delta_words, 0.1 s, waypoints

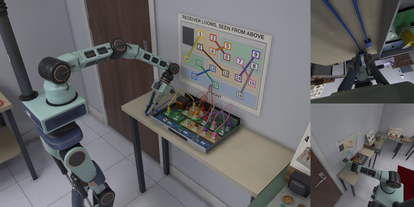R -100 966 1414, -53 70 -47, 66 0 -75, 15. Base. Camera 991, -3 55 84, 100 6 0

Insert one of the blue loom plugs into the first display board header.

R up 38 tipaway 0 close 15 B500500500
